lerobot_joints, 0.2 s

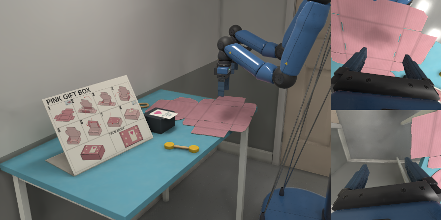R joints 23 18 92 0 -110 -23, 499 -397 135, 0 0 -100, 0 100 0, 94. L joints -23 11 104 0 -115 23, 458 55 146, 0 0 -100, 0 100 0, 94. Torso joints 733. Base. Camera 94 1749 697, 34 -87 -35, -93 -36 -2
{"right_j1.pos": 23.4, "right_j2.pos": 17.8, "right_j3.pos": 92.4, "right_j4.pos": 0.0, "right_j5.pos": -110.2, "right_j6.pos": -23.4, "right_grip.pos": 100, "left_j1.pos": -23.0, "left_j2.pos": 11.1, "left_j3.pos": 103.8, "left_j4.pos": 0.0, "left_j5.pos": -114.9, "left_j6.pos": 23.0, "left_grip.pos": 100, "t1.pos": 733.4, "forward.pos": 0.0, "left.pos": 0.0, "turn_left.pos": 0.0}

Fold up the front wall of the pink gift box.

{"right_j1.pos": 23.4, "right_j2.pos": 17.9, "right_j3.pos": 93.0, "right_j4.pos": 0.0, "right_j5.pos": -110.8, "right_j6.pos": -23.4, "right_grip.pos": 100, "left_j1.pos": -23.1, "left_j2.pos": 11.4, "left_j3.pos": 104.3, "left_j4.pos": 0.0, "left_j5.pos": -115.6, "left_j6.pos": 23.1, "left_grip.pos": 100, "t1.pos": 716.0, "forward.pos": 0.0, "left.pos": 0.0, "turn_left.pos": 0.0}
